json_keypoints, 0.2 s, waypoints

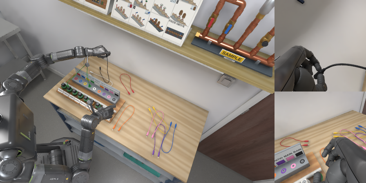R 512 30 1082, 6 68 -73, 100 -9 0, 24, tips 17 19 106, 16 74 108, 6 43 74, -10 40 66, -21 39 60. L 635 454 1115, 60 24 -76, -80 21 -56, 1, tips 18 -35 106, 19 -57 108, 7 -45 62, -10 -43 56, -22 -42 51. Base. Camera 435 -480 2035, 28 49 -83, 93 -35 10
{"right": {"points": [504.8, -51.2, 1170.3, 489.6, 32.2, 1082.6, 533.7, 28.3, 1082.4], "thumb": [16.6, 19.4, 106.3], "index": [16.3, 74.1, 108.1], "middle": [5.9, 43.3, 74.2], "ring": [-10.0, 40.1, 66.1], "little": [-21.2, 39.3, 59.7]}, "left": {"points": [563.4, 425.4, 1206.4, 627.2, 456.4, 1109.0, 643.7, 452.1, 1120.7], "thumb": [17.6, -35.3, 105.7], "index": [18.6, -57.2, 107.9], "middle": [6.7, -44.7, 62.4], "ring": [-9.7, -43.0, 55.8], "little": [-21.9, -41.7, 50.9]}, "base": [0.0, 0.0, 0.000]}

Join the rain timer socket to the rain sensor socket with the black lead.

{"right": {"points": [504.8, -51.1, 1170.4, 489.4, 32.3, 1082.6, 533.9, 28.4, 1082.5], "thumb": [16.7, 19.1, 106.2], "index": [16.0, 74.2, 108.0], "middle": [5.9, 43.3, 74.3], "ring": [-10.0, 39.9, 66.7], "little": [-20.9, 39.3, 60.2]}, "left": {"points": [546.0, 408.1, 1245.1, 623.4, 430.7, 1155.7, 637.6, 426.4, 1169.1], "thumb": [18.6, -39.4, 103.7], "index": [19.6, -52.3, 104.9], "middle": [6.7, -44.7, 62.3], "ring": [-9.8, -43.2, 55.7], "little": [-21.3, -41.0, 50.8]}, "base": [0.2, 0.0, 0.000]}
